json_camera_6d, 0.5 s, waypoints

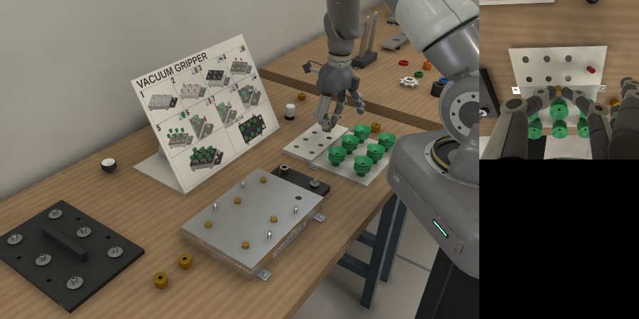R 254 -105 1283, -1 83 56, 68 -41 61, 8, tips 0 -18 175, 30 114 165, 0 13 178, -30 114 165. Base. Camera 1510, 0 -83 -56
{"arm": {"position": [0.254, -0.105, 1.283], "rotation": [-0.735, -0.390, 0.555, 0.678, -0.408, 0.611], "gripper": 0.008, "thumb": [0.000, -0.018, 0.175], "index": [0.030, 0.114, 0.165], "middle": [0.000, 0.013, 0.178], "ring": [-0.030, 0.114, 0.165]}, "base": [0.000, 0.000, 0.000]}

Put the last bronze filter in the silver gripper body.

{"arm": {"position": [0.205, -0.050, 1.176], "rotation": [-0.730, -0.389, 0.562, 0.684, -0.411, 0.603], "gripper": 0.000, "thumb": [0.000, -0.006, 0.170], "index": [0.030, 0.099, 0.175], "middle": [0.000, -0.008, 0.168], "ring": [-0.030, 0.099, 0.173]}, "base": [0.000, 0.000, 0.000]}
